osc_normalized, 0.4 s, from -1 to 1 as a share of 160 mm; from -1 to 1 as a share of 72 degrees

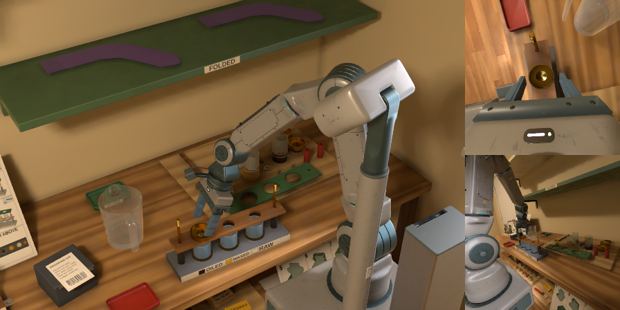R 385 269 136, 5 37 -93, 99 -14 0, 69. Base. Camera -764 872 1328, 68 -41 -60, -53 -85 -1

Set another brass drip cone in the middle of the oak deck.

[0.208, -0.470, 0.091, -0.036, 0.001, -0.076, -0.26, 0.000, 0.000, 0.000]
